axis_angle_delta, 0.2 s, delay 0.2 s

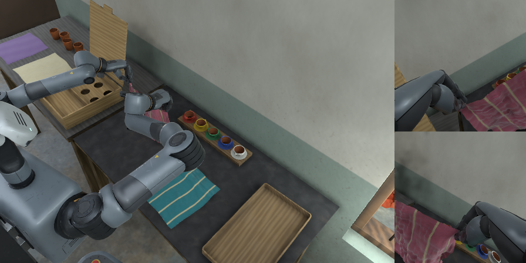R 648 -6 1023, 32 13 -94, 93 -22 29, 0, tips 16 41 124, 24 50 125, 6 50 125, -13 48 121. L 703 214 1031, 24 -26 -94, -93 23 -30, 0, tips 14 -43 123, 24 -48 124, 6 -51 126, -13 -47 121. Base. Camera -127 -663 1945, 58 36 -73, 53 -85 0

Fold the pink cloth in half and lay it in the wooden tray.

right position: -3.4 1.7 -3.7; rotation: -0.48 -0.87 0.08 1.0; thumb: 0.4 2.2 -0.9; index: -0.1 -1.4 -0.6; middle: 0.0 -0.7 -0.3; ring: 0.0 0.0 0.0
left position: -3.3 1.8 -3.8; rotation: -0.58 -0.81 0.00 0.7; thumb: 0.5 -2.1 -0.9; index: -0.1 1.2 -0.6; middle: 0.0 1.0 -0.5; ring: 0.0 0.0 0.0
base: 0.0 0.0 0.0
